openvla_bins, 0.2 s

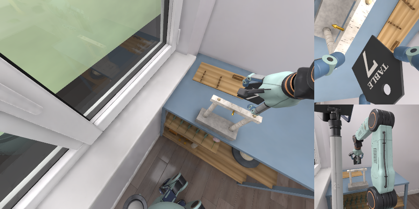R 346 -31 398, 26 6 96, 45 -89 -6, 80, tips 0 -41 146, 45 22 146, -46 23 146. Base. Head 54 60. Camera 656, 0 -50 -87

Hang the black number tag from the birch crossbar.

105 155 116 128 128 128 117 128 128 128 128 128 128 128 128 128 128 128 128 128 128
